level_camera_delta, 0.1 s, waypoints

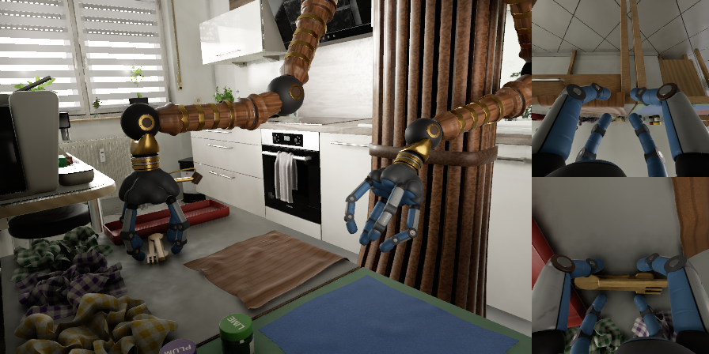R -274 322 791, 0 100 0, -40 0 -92, 87, tips 0 -54 179, 54 0 178, 0 53 179, -53 0 179. L 213 312 751, -56 71 -42, 83 49 -27, 56, tips 0 38 179, 38 0 179, 0 -38 179, -37 0 179. Base. Camera 1100, -1 22 98, 100 5 0

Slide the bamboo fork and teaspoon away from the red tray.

R500504501499500501490t500506498i492501498m500492498r508501498 L499501500500500500501t500500500i500500500m499500500r500500500 B500500500
